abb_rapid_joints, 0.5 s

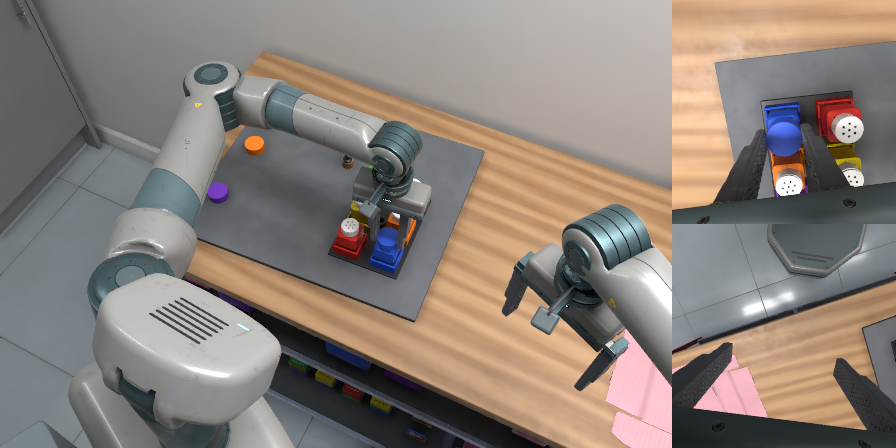R joints 112 32 -90 112 -68 94 -99, 509 -116 1098, 0 0 -100, 0 100 0, 128. L joints 80 50 -80 118 85 -95 99, 529 249 900, 0 0 -100, -53 85 0, 43. Torso joints 665. Base. Camera 68 -253 1958, 31 46 -83, 81 -59 -2
T_ROB_R: MoveAbsJ [112.3,32.4,-89.9,112.4,-68.1,93.9,-99.2], vmax, fine, tool0;
T_ROB_R: g_MoveTo 128.0;
T_ROB_L: MoveAbsJ [80.3,49.9,-80.3,118.4,85.2,-94.8,99.4], vmax, fine, tool0;
T_ROB_L: g_MoveTo 42.6;
Set_torso [664.6];
Set_base [0.0,0.0,0.0];

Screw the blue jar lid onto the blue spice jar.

T_ROB_R: MoveAbsJ [112.2,32.4,-90.0,112.4,-68.2,93.8,-99.2], vmax, fine, tool0;
T_ROB_L: MoveAbsJ [81.2,50.0,-82.1,118.2,85.4,-93.7,26.1], vmax, fine, tool0;
T_ROB_L: g_MoveTo 38.2;
Set_torso [665.7];
